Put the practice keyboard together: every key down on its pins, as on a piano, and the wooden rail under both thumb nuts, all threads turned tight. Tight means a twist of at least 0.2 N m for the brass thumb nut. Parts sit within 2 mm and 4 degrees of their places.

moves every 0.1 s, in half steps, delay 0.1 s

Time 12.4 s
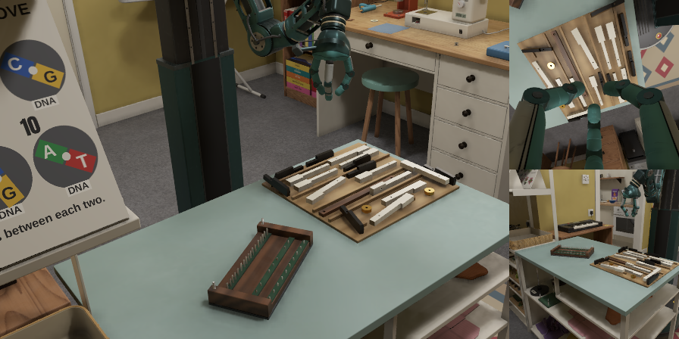C529 R543643602496600503524498597029t500477652i520511652m480511652e506620653

R489506489
R493508493500504500500
R496508496
hold
hold
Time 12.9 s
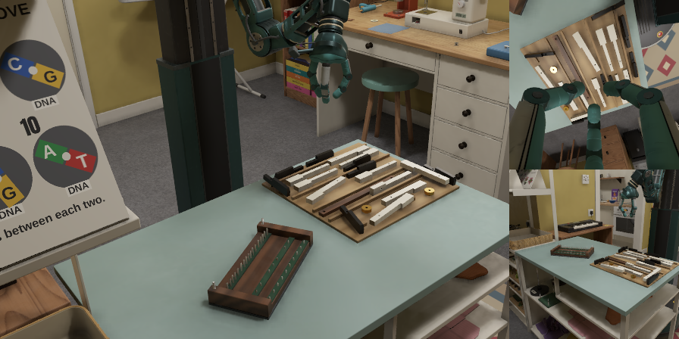C529 R542644600497600503527498596029t500477652i520511652m480511652e506620652

hold
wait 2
R500508500
R500518500e500514500
R500528502e502528498
R500538502e502540498
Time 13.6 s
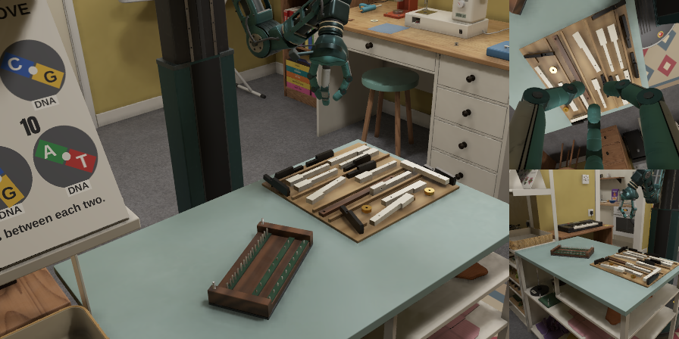C529 R542647600497600503527498596029t500477652i520511652m480511652e505623652

R500546500e502542498
R500556498e498546502
R500558500e498546502
R500550500e500544500
R500546500e500544500
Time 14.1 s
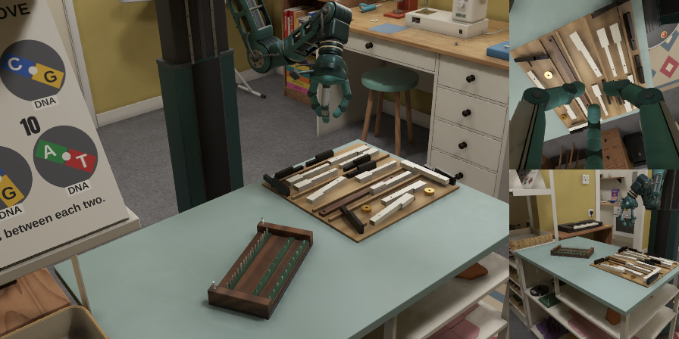C529 R542659600497600503527498596029t500477652i520511652m480511652e505635653

R500544500e502542498
R500548500e500544500
R500546500e502544498
R500546500e502544498
R500546500e502544498
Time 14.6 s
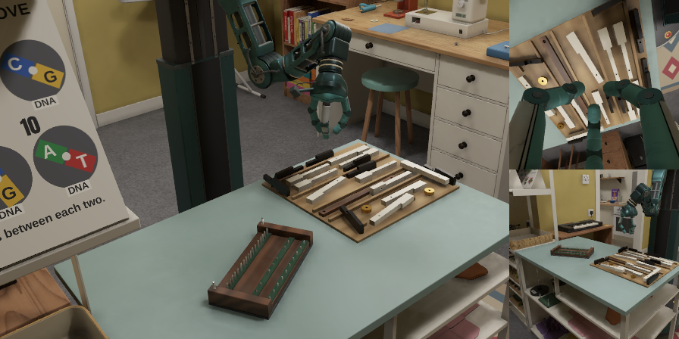C529 R542671600497600503527498596029t500477652i520511652m480511652e505646653

R500548500e500544500
R500546500e502542498
R500544500e502542498
R500544500e502542498
R500544500e502542498
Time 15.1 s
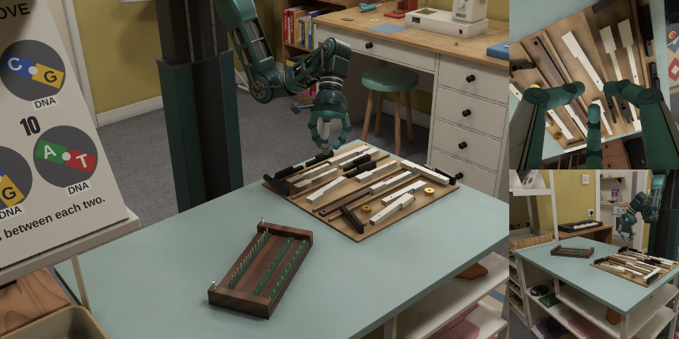C529 R542682600497600503527498596029t500477652i520511652m480511652e505657653

R500544500e502542498
R500544500e502542498
R500546500e500542498
R500544500e502542498
R500544500e502542498
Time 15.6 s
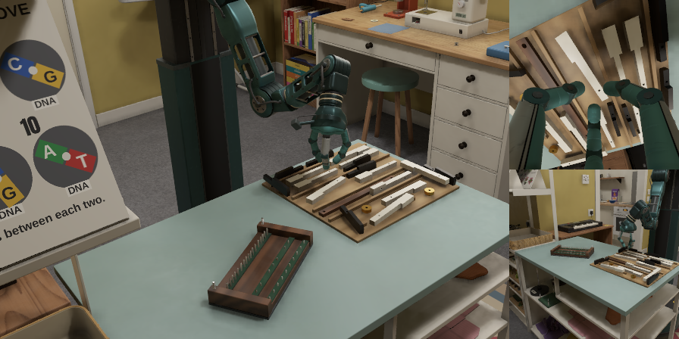C529 R542693600497600503527498596029t500477652i520511652m480511652e505668653

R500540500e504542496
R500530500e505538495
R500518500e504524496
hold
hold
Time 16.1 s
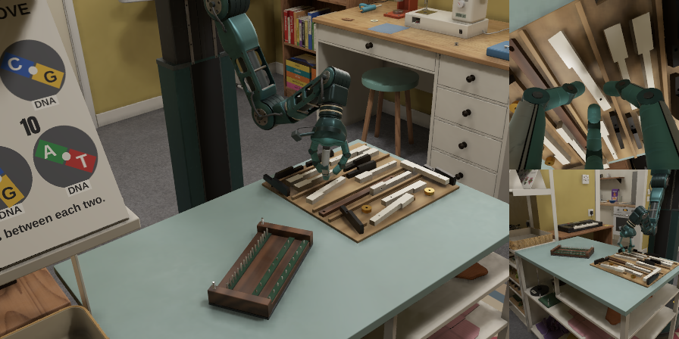C529 R542699600497600503527498596029t500477652i520511652m480511652e506676652

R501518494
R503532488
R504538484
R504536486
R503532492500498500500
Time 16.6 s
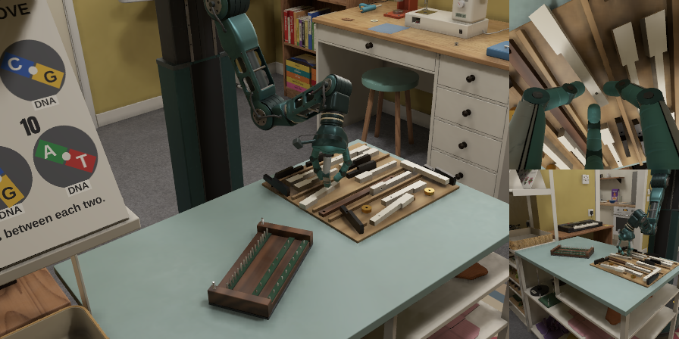C529 R542705598496600504527498596029t500477652i520511652m480511652e505676652

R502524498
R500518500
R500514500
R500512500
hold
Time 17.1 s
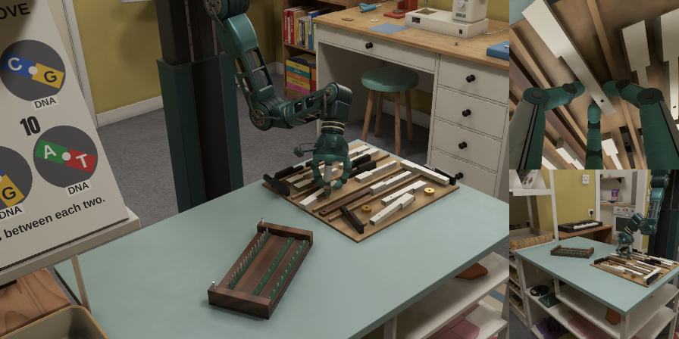C529 R542709597496600504526498596029t500477652i520511652m480511652e504677653

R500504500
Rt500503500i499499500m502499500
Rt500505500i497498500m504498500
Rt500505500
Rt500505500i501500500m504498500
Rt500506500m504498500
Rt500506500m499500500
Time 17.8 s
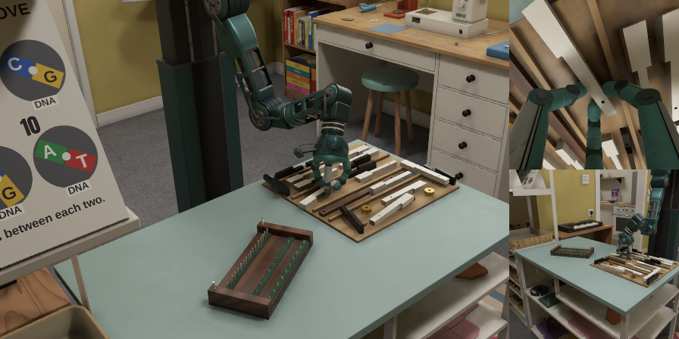C529 R542709597496600503526498596022t500482653i519511652m484509652e504677653

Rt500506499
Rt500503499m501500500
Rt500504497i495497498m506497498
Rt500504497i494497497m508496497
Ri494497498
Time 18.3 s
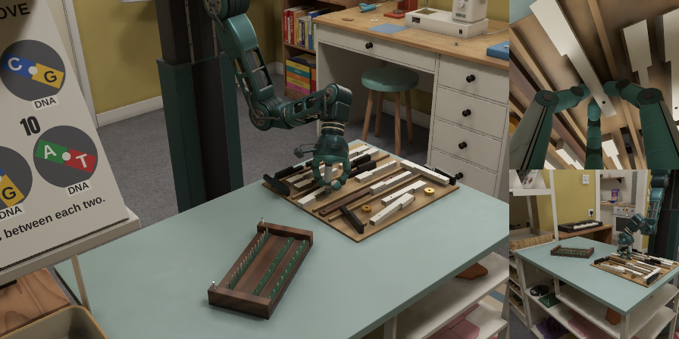C529 R543709597496600503526498596018t500486652i519511652m486508652e504677653

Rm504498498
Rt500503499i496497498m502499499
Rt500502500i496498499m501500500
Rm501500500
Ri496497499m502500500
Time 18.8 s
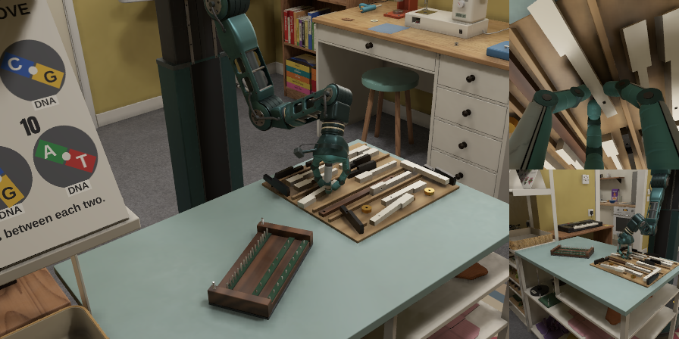C529 R543709597496600503526498596017t500487652i519511652m487508652e504677653

R500498500m502500500
R500492500i496497498m502500499
R500484500i495496498m502500499
R500478500i495496498m502500499
R500468500i495496498m502501500
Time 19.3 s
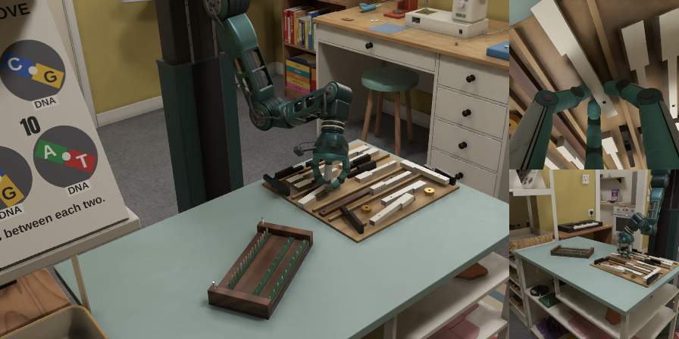C529 R542707597497600503526498596017t500487653i520511652m487508652e504676653

R500458498500502500500i495496498m502501500
R499440490498510500500i495496498m502501500
R497428475494524499500i495496497m502501499
R493428441484542496500i495496498m502501499
R491440408474558495500i495496498m502501499
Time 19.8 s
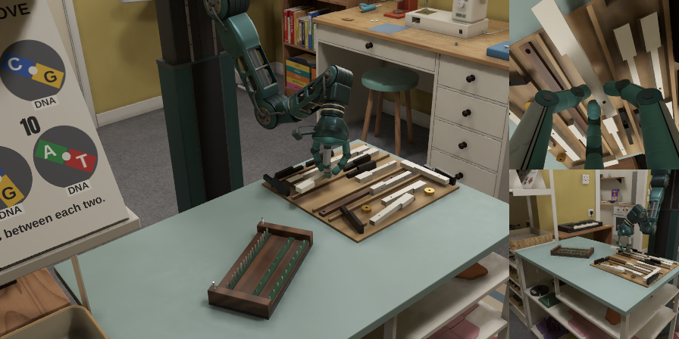C529 R542692594498600500537500593017t500487653i520511652m487508652e511672646

R485460387471570493500i495495497m503501499
R480476383471576489500t501503498i494495497m503501499
R474488380472578483500i494494497m503501499
R474494380472576479500i495495497m503501499
R477500385473574471500i495495497m503501499
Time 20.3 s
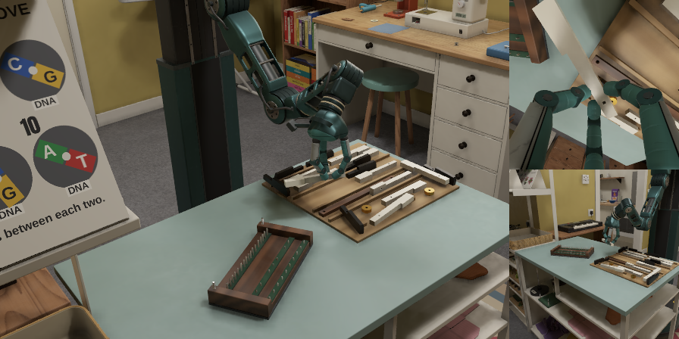C529 R537684564501597477586511551017t500487652i519511652m487508652e515661630

R483504389476572463500i495495497m503502499
R489506402481570455500i495495497m503502499
R494508413484568452500i495495498m503502500
R498510429488568450500i495495498m503502500
R501510442492568449500i495495498m503502500
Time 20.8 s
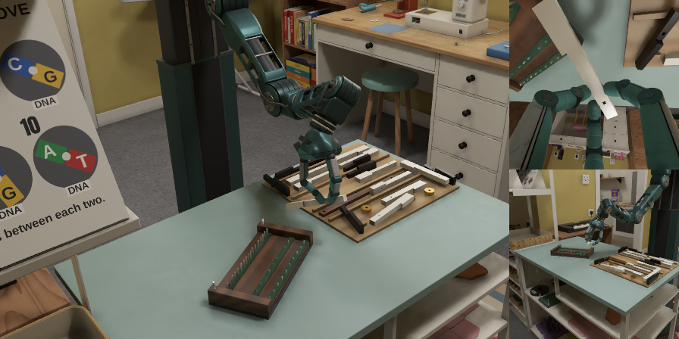C529 R534685538512589456598481490017t500487652i520511652m487508652e512649615

R499508454498568449500i494494497m504501499
R496508461502570452500i494495497m504501499
R492508469507570455500i494495497m504502499
R487508476511572457500i494495497m503502499
R480508486515574461500i495495498m503502499
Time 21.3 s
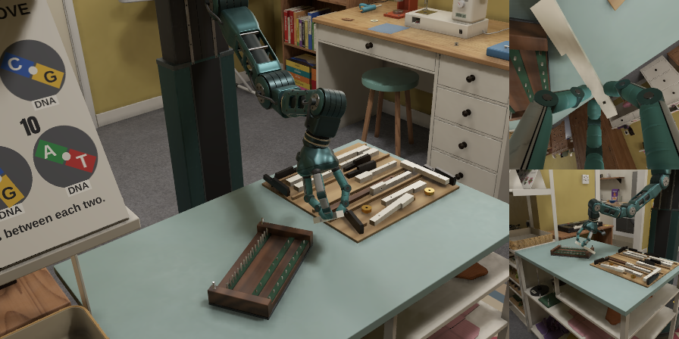C529 R533687527518583447559448439017t500487652i519511652m487507652e507640606

R475508493520574466500i495495498m503502499
R468508500524574469500i495495497m503502499
R463506504527576473500i494494497m503502499
R456506513533576478500i494495497m503502499
R454500517535576480500i495495497m503502499
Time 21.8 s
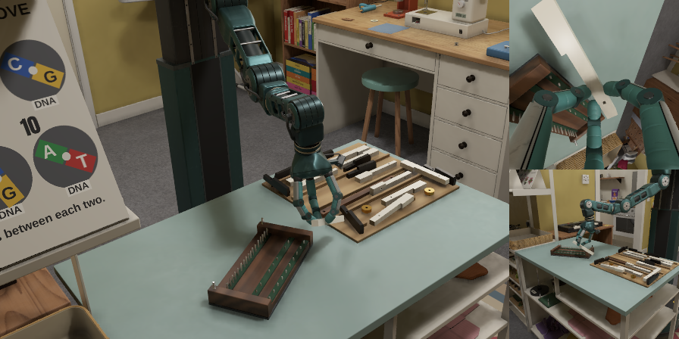C529 R526688527507589455492455411017t500487652i519511652m487508651e500631599

R449500522536574484500i495495498m503502500
R449498526536574486500i495495498m503502500
R446496528535576490500i495495498m503502500
R447496526533576492500i494495497m504501499
R453498509523576493500i494495497m504501499
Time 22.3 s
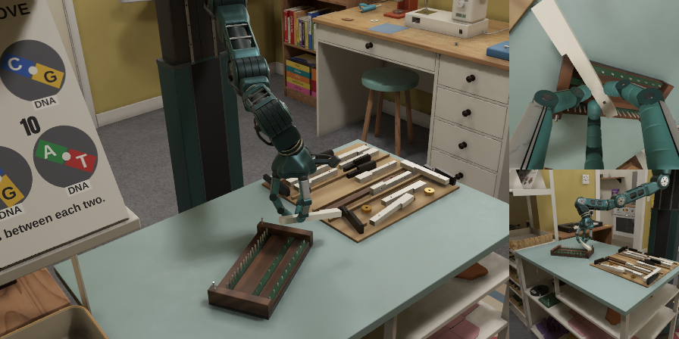C529 R512688534497599483431486429017t500487652i520511652m487508652e490628596

R463502488511578493500i494495497m504502499
R473508475503572494500i494495497m503502499
R479516469498564496500i495495497m503502499
R485534474496546498500i495495497m503502499
R490550485498528498500i495495497m503502499
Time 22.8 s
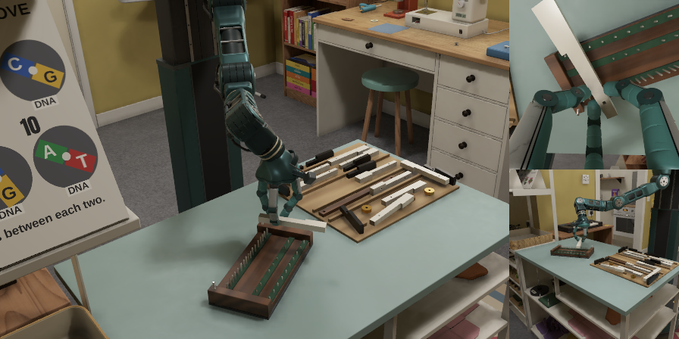C529 R504689530496600493402495482017t500487652i519511652m487507651e484632597

R495552493498512498500i495495498m503502499
R500540496i495495498m503502500
R502526498498500500500i495495498m503502500
Rt500502499i496496498m502501500
Rt500502500i496496499m502501500
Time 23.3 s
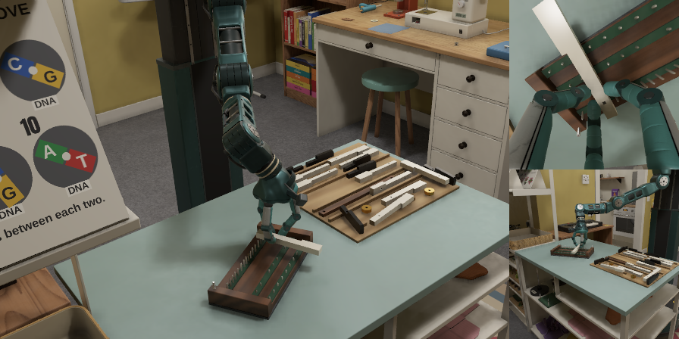C529 R503699529496600492401496490017t500487652i520511652m487508652e484631596

Ri495496498m502501499
Ri495495498m502501500
Ri494495498m502501500
R498502500498500498500i495495498m502501500
R498504502496498496500i495496498m502501500
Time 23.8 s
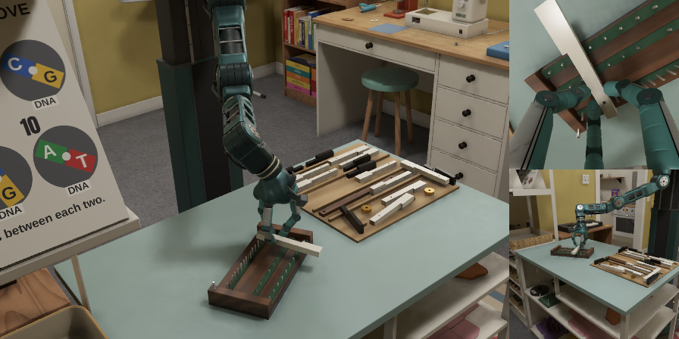C529 R504699528496600492401496490017t500487653i520511652m487508652e484632597

R495506505497496492500i496496497m502501499
R495506505497494492500i495496497m502501499
R496506504497496494500i495496498m502501499
R498508502498498496500i495496498m502501499
R500508500i495496498m502501499
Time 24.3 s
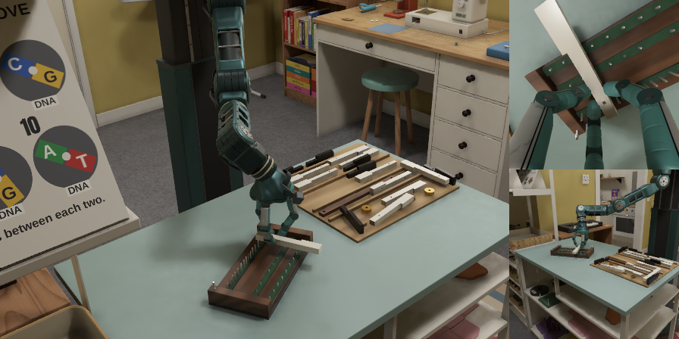C529 R503700529503599489401501487017t500487653i520511652m487508652e481637599

R502510498i495495498m502501500
R502510498i495496498m502501500
R500512500i495496498m502501500
R500510500i495496498m502501500
Ri495496498m502501500
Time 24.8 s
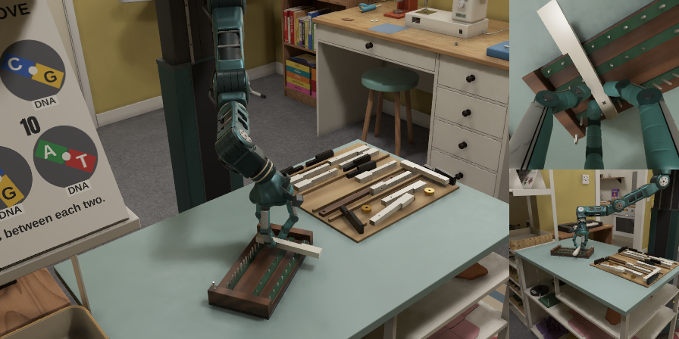C529 R503702529503599489401502487017t500487653i520511652m487508652e481636599

Ri495496498m502501500
Ri496496498m502501500
Ri495496498m502501500
Ri495496498m502501500
Ri495496498m502502500
Ri496496498m502502499
Ri496496498m502502499
Ri496496498m502502499
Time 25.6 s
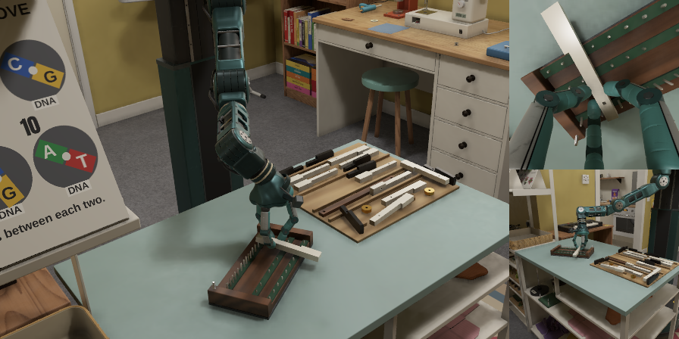C529 R503702529503599489401502487017t500487653i520511652m487507652e481636599

Ri495496498m502501500
Ri495496498m502501500
Ri495496498m502501500
R502500500i495496498m502501500
R502496500i495496498m502502500
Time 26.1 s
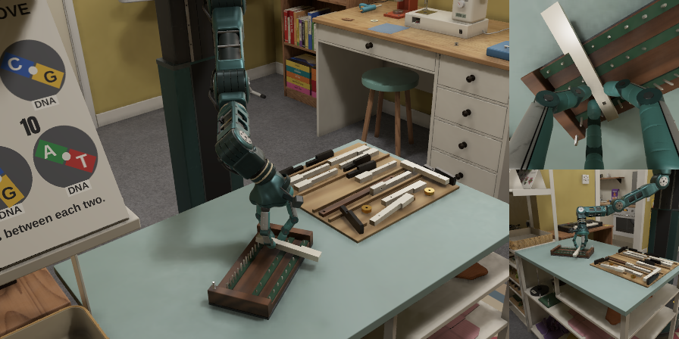C529 R503702529503599489401502487017t500487653i520511652m487508652e482636599

R500492498i495496498m502501500
R500490498i495496498m502501500
R500490498i495495498m502501499
R500494500i495495498m502501499
R500496500i495495498m502501499
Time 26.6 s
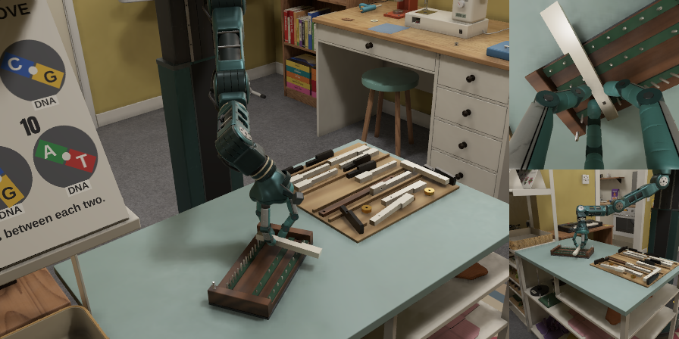C529 R503699529503599489401502487017t500487653i520511652m487507652e482636599

Ri495496498m502502500
Ri495496498m502502500
Ri495496498m502502500
R498502500i495496498m502501500
R487500505499500494500i495496497m502501499
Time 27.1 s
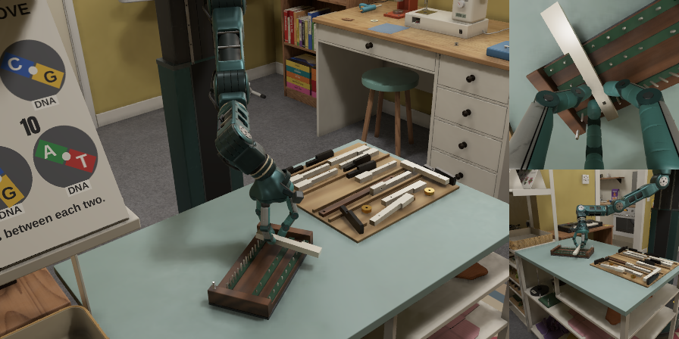C529 R503699529503599489401502487017t500487653i520511652m487508652e482637599

R475500511497500490500i495496497m502501499
R466502514498500486500i495496498m502501499
R468502514498500486500i496496498m502502499
R481502508i496496499m502501500
R494502503i495495498m502502500
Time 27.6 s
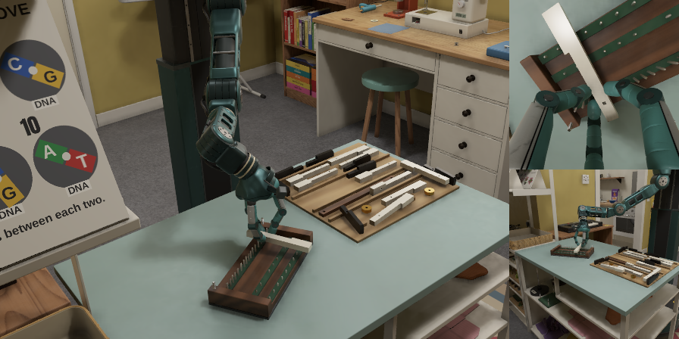C529 R497699532513598487402511487017t500487653i520511652m487508651e475644603

Ri495495498m502501500
R500502500500500500500i495495498m502501500
Ri495496498m502501500
R500504500i495496498m502501500
R500508498i495496497m502501499
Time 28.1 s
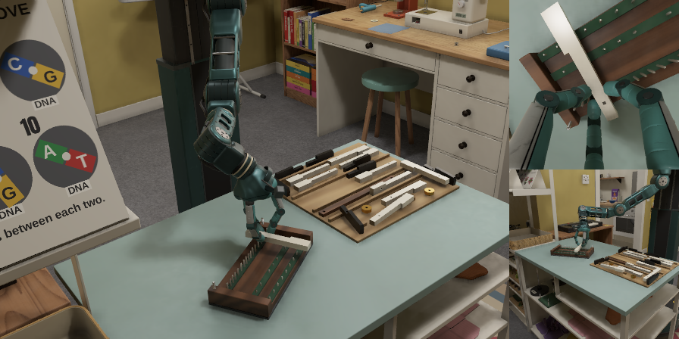C529 R497699532513598487402511487017t500487653i520511652m487508652e475644603

R500510498i495496497m502501499
R500510500i495496498m502501500
R500508500498500498500i496496498m502502499
R500510500i496496498m502501499
R500510500i495495498m502501500
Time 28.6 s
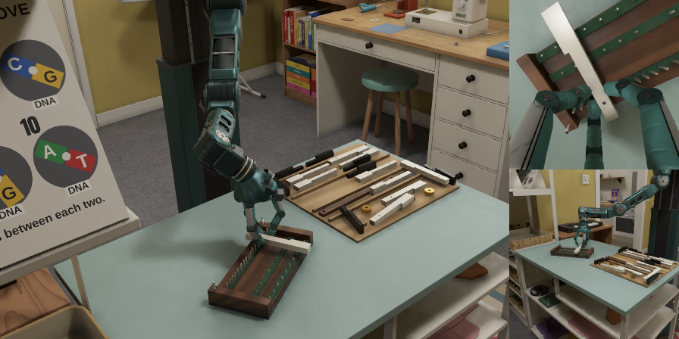C529 R497701532514598487402512487017t500487653i520511652m487507651e475644603

R500510500i495495498m501502500
Ri495495498m501502501
Rt501503498i494495497m501502500
Rt501503498i494494497m502502500
Rt501503498i494494497m502502500
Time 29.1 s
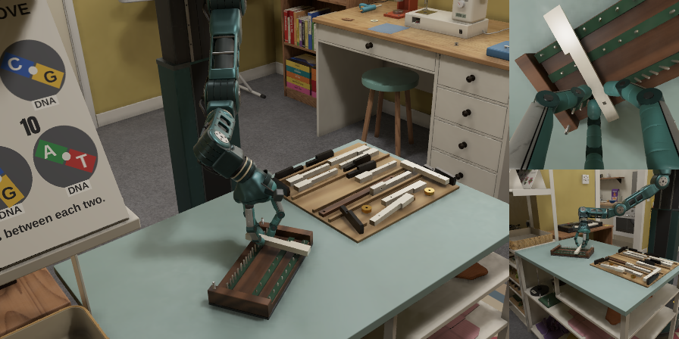C529 R497701532514598486402512487016t500488652i520511652m488507651e475644603

Ri494495498m502502501
R502504500i494495497m501502501
R502498500t501502499i494495497m501502501
R500494500t501502499i494495497m502502500
R500490500i495495498m501502500
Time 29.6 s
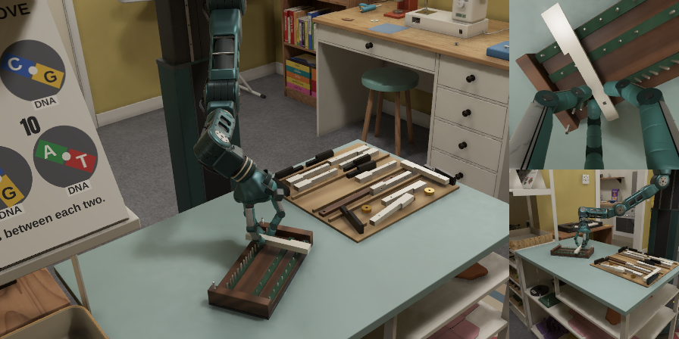C529 R497700532514598487402512487016t500488652i520511652m487507652e475644603

R500492500t500501500i496496498m501502500
Ri496496498m501502500
Ri495496498m502502500
Ri495496498m502502500
Ri495496498m501502500
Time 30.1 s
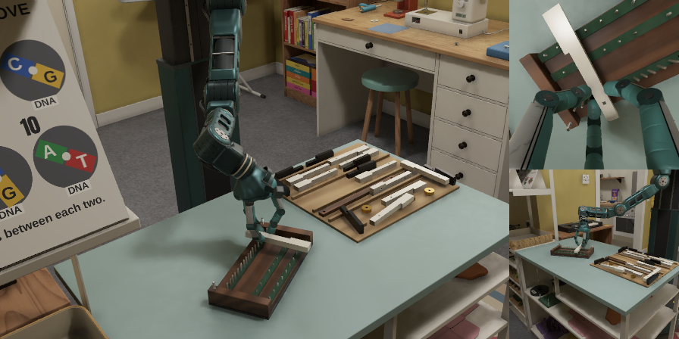C529 R497699532514598487402512487017t500487652i520511652m487507652e475644603

R500504500498500498500i495496498m501502500
R498506502496500496500i495496498m502502500
R498508502i495496498m502502500
R500510500i495495498m502502500
R502510500i495495498m502502500
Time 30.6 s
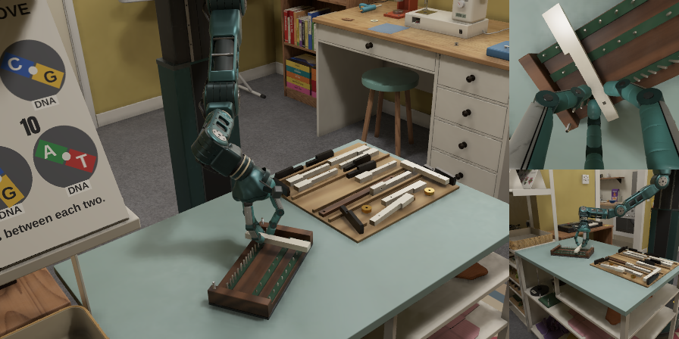C529 R497700532516598485402514486017t500487652i520511652m487507652e474645604

R500510500i495496498m502502500
R500510500i495496498m501502500
R500512500i495496498m501502500
Rt501502499i495495497m501502500
Ri494495497m501502500
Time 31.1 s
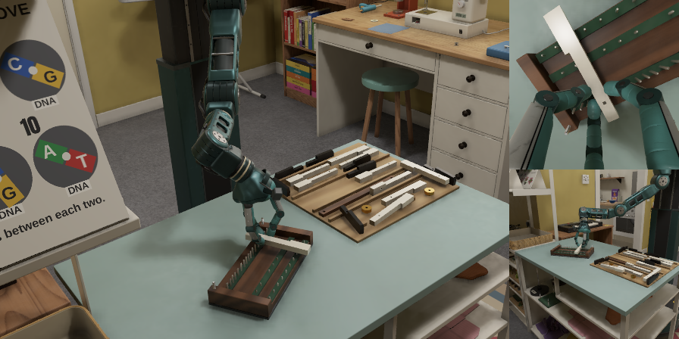C529 R497701532516598485402514486016t500487652i520512653m488507651e474645604

Rt501503499i494494497m501502501
Ri494495497m501502500
Ri494495497m501502501
R500506500i494495497m501502501
R500500500i494495497m501502501
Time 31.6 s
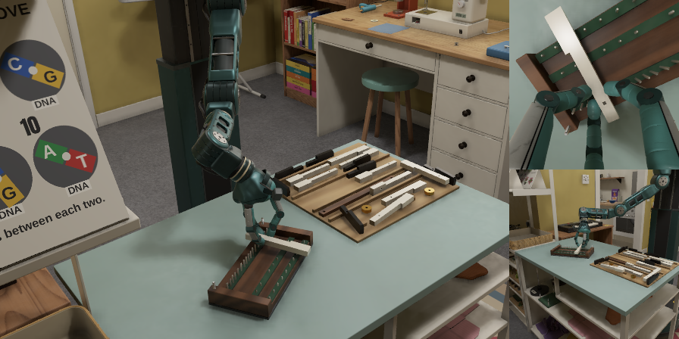C529 R497701532516598485402514486016t500488652i520511652m488507651e474645604

R500494500t501502498i494495497m501502500
R500492500i495495498m501502501
R500492500t500501499i496496498m501502500
Ri496496498m501502500
Ri495496498m501502500
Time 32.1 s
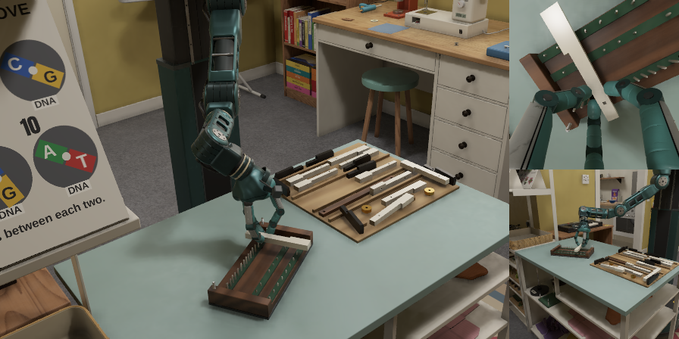C529 R497699532516598485402514486017t500487652i520511652m487507652e474645604

Ri495496498m501502500
Ri495496498m501502500
R500498500i495496498m501502500
R500494500i495496498m502502500
R500492500i495496498m502502500
R500492500i495496498m502502500
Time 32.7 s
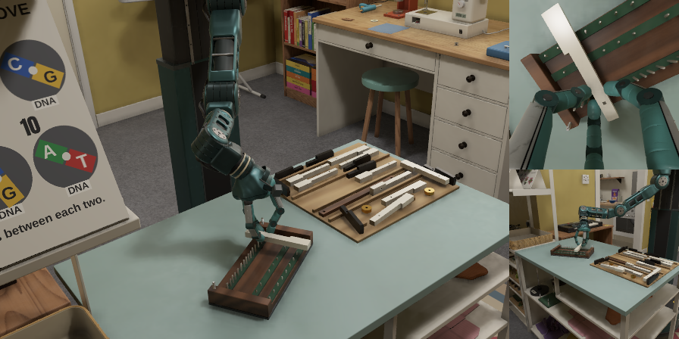C529 R497698532516598485402514486017t500487652i520511652m487507652e474645604

Ri495496498m501502500
Ri495496498m501502500
Ri495496498m502502500
Ri495496498m502502500
R500500500i495496498m502502500
R500496500i495496498m502502500
R500490500i495496498m502502500
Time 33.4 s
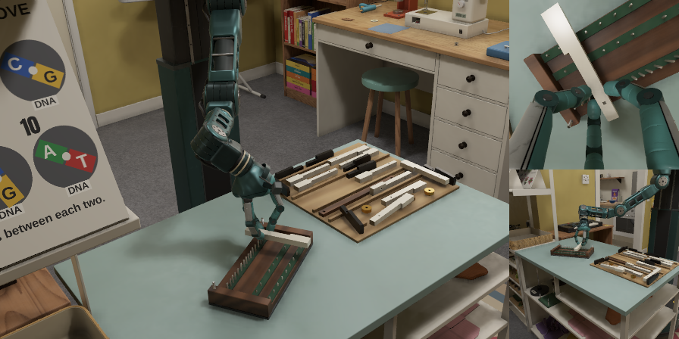C529 R497697532516598485402514486017t500487652i520511652m487507652e474645604

R500484500i495496498m502502500
R500478500i495496497m502502499
R500468500i495496497m502502499
R502460500500498500500i495496498m501502500
R505450507498486502500i495496498m501502500
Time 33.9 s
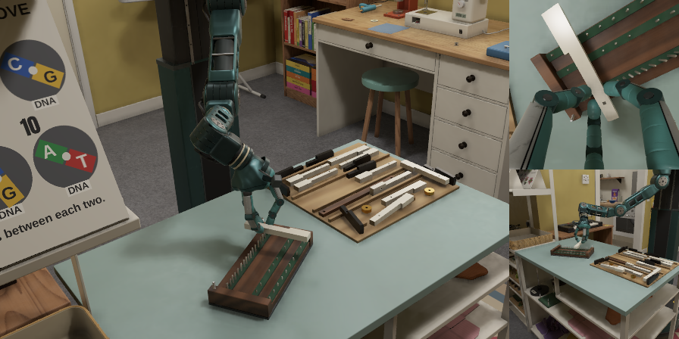C529 R497691532516598485402514486017t500487652i520511652m488507651e474645604

R513444512495472505500i495496498m501502500
R530454498481456508500i495495498m502502500
R549472480468444512500i494495498m502502500
R560486467458438515500i495496498m502502500
R565488459452436518500i495496498m502502500
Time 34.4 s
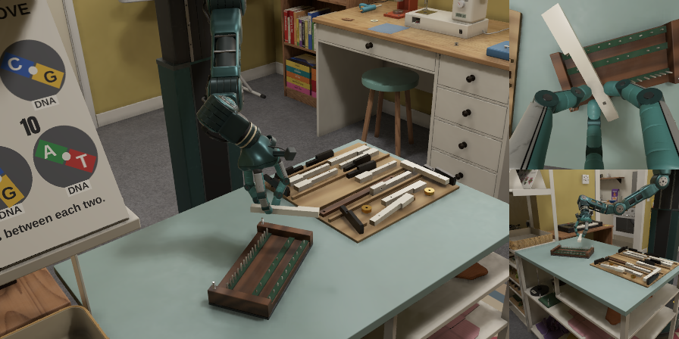C529 R504680530515595475412502453017t500487652i520511652m487507652e480640601

R565492463451436522500i495496498m502502500
R560492469453438527500i495496498m502502500
R553494474454438529500i495496498m502502500
R549494480456438533500i495496498m502502500
R542494485458438535500i495495497m502502499
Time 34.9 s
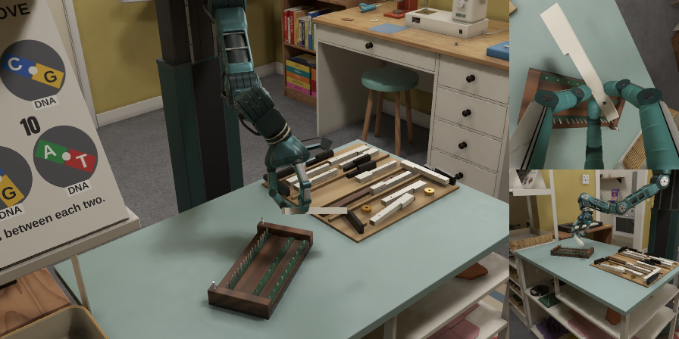C529 R519677521518582446454459421017t500487652i520511652m487507652e491640602

R537494490461438538500i494495497m502502499
R529496495465438542500t501502499i493494497m503502499
R524496501469438545500i494495497m503502499
R519498506474438549500i494495497m503502500
R517500512478438552500i494495497m503502500
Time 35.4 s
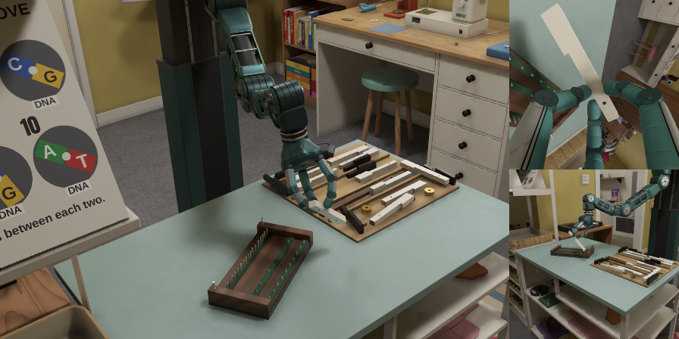C529 R527675519525571434518429432016t500487652i520511652m488507651e500644606

R512500520482438552500i494495497m503502500
R505500525488440555500i494495497m503502499
R500500532493442558500i494495497m503502499
R500500538497442560500i494495497m503502499
R500502548501442561500i494495497m502502499
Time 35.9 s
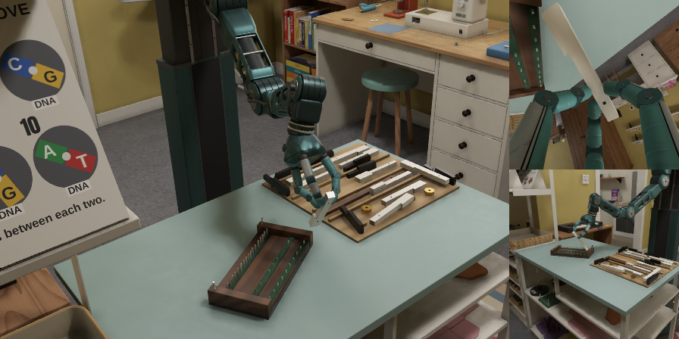C529 R529675525525575439578447467016t500487652i520511652m488507651e506648612

R501502557505444561500i494495497m502502499
R504500567511444560500i494495497m502502500
R507500577515442558500i494495497m503502500
R516502590520440553500i494495497m503502500
R524506602522436549500i494495497m503502499
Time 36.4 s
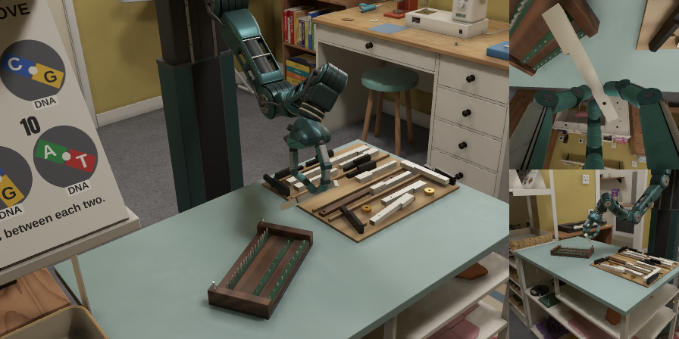C529 R529675543509589455599496513016t500487652i520511652m487507651e512656622

R531508610525432541500i494495497m503502499
R537512615526430535500i494495497m503502499
R541514614527426527500i494495497m502502500
R540520609528424521500i494495497m502502500
R536532605530426516500i494495497m502502500
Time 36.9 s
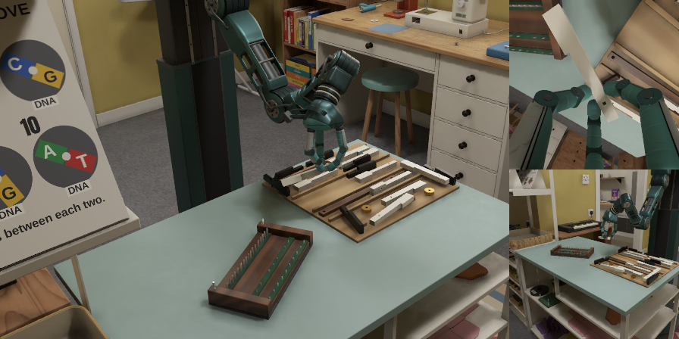C529 R538677572500598478570515569016t500488652i520511652m488507651e515665637

R529548600531432512500i494495497m503502499
R518558589529446509500i494495497m503502499
R507562575527460507500i494495497m503502499
R502564551522478505500i494495497m502502500
R497562526512492501500i495495497m502502500
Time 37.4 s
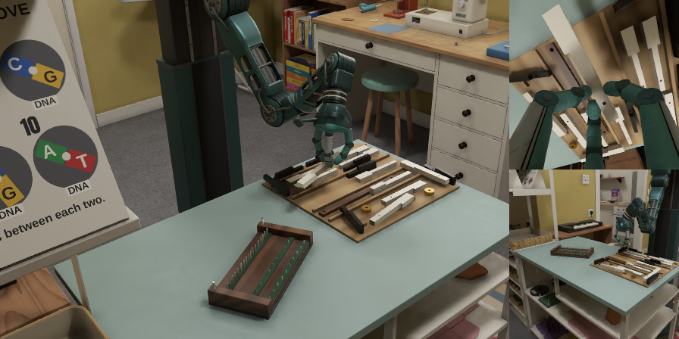C529 R543690595495600502528499596016t500487652i520511652m488507651e510672647

R497554510504498500500i495496498m501502500
R500542502i496496498m501502500
R500532500i496496498m501502500
R500522500i495496498m501502500
R500518500i495496498m502502500
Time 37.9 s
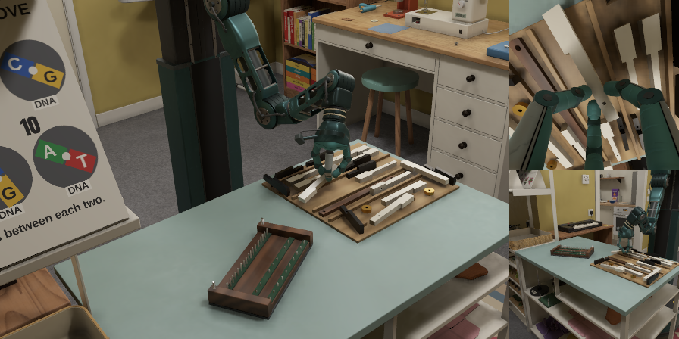C529 R543701597495600505526496596017t500488652i520511652m487507651e507675650

R500518500i495496498m502502500
R500520500i495496498m502502500
R500518500i495496498m502502500
R500518500i495496498m502502500
R500518500i495496498m502502500
